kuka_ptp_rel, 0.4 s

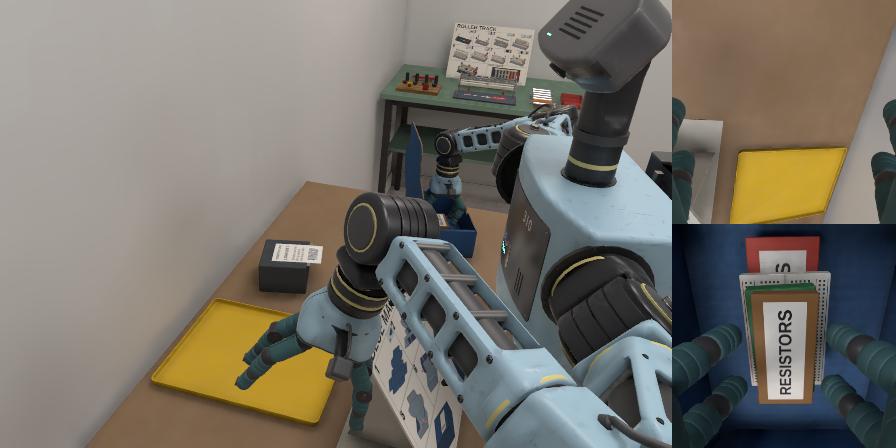R joints 96 122 -119 80 91 -66 -48, 134 -689 57, 0 0 -100, 99 10 0, 48, tips 19 -32 130, 19 32 131, -19 32 131, -19 -32 131. L joints 128 77 -104 137 -85 89 60, 390 247 330, 35 0 -94, 94 0 35, 112, tips 18 66 131, 19 -65 131, -19 -66 131, -19 66 131. Torso joints 739. Base. Camera 335 701 795, 5 -87 -49, -100 -8 4

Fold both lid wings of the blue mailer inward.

R: PTP_REL {A1 -0.14, A2 0.13, A3 0.12, A4 0.49, A5 -0.14, A6 0.00, A7 0.37}
R: GRIP(48.7)
